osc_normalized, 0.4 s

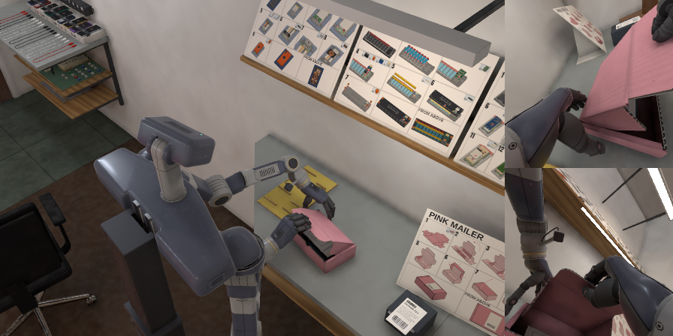R 485 -18 168, 94 -8 -33, 33 -2 95, 0, tips 16 43 123, 23 55 125, 5 55 125, -12 55 122, -28 56 110. L 611 37 58, -14 -18 -97, -53 84 -8, 84, tips 15 2 124, 19 -99 125, 4 -95 125, -13 -96 121, -28 -97 106. Base. Camera -353 -882 1545, 43 59 -68, 78 -62 -5

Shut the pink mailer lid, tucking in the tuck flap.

[0.013, 0.001, -0.015, -0.012, -0.080, -0.008, 1.00, 0.000, 0.000, 0.000, -0.001, 0.008, 0.006, 0.000, 0.000, 0.000, 0.000, 0.000, 0.000, 0.000, 0.000, 0.000, -0.009, 0.000, 0.000, 0.000, 0.000, 0.000, -0.44, 0.000, 0.000, 0.000, 0.008, 0.017, -0.005, 0.000, 0.000, 0.000, 0.000, 0.000, 0.000, 0.000, 0.000, 0.000, 0.000, 0.000, 0.000]
